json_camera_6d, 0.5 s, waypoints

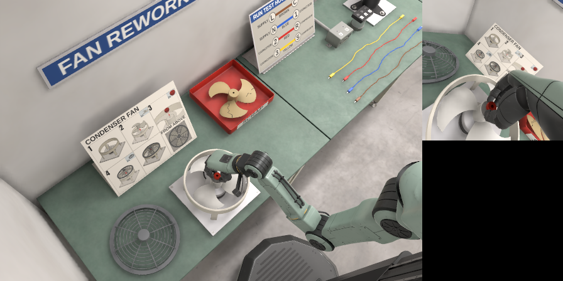R 23 132 1343, -5 46 89, -83 -51 22, 18, tips 20 37 148, 28 74 150, 6 74 149, -16 70 146. Base. Camera 1406, 5 -46 -89
{"arm": {"position": [0.023, 0.132, 1.343], "rotation": [-0.558, 0.722, -0.409, -0.828, -0.514, 0.223], "gripper": 0.018, "thumb": [0.020, 0.037, 0.148], "index": [0.028, 0.074, 0.150], "middle": [0.006, 0.074, 0.149], "ring": [-0.016, 0.070, 0.146]}, "base": [0.000, 0.000, 0.000]}

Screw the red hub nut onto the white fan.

{"arm": {"position": [0.022, 0.130, 1.340], "rotation": [-0.699, 0.617, -0.362, -0.714, -0.637, 0.292], "gripper": 0.004, "thumb": [0.021, 0.052, 0.144], "index": [0.027, 0.064, 0.147], "middle": [0.006, 0.070, 0.148], "ring": [-0.016, 0.070, 0.146]}, "base": [0.000, 0.000, 0.000]}
